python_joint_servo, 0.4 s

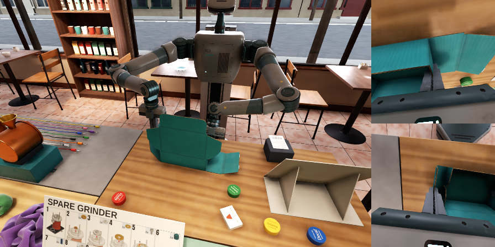R joints 72 48 -76 107 -101 95 -119, 579 -275 125, 0 0 -100, 7 100 0, 2. L joints 75 20 -105 112 35 -80 100, 604 18 28, 54 -4 -84, 7 100 -1, 2. Torso joints 676. Base. Camera 1375 62 756, -81 -17 -56, -20 98 -1
right.servo_j([1.265, 0.843, -1.321, 1.873, -1.761, 1.650, -2.078])
right.gripper.move(0.002)
left.servo_j([1.305, 0.351, -1.838, 1.952, 0.614, -1.392, 1.737])
left.gripper.move(0.002)
torso.move(0.676)
base.move(0.000, 0.000, 0.000)

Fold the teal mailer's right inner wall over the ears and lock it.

right.servo_j([1.286, 0.821, -1.305, 1.877, -1.732, 1.669, -2.054])
right.gripper.move(0.014)
left.servo_j([1.299, 0.342, -1.848, 1.942, 0.599, -1.401, 1.742])
left.gripper.move(0.000)
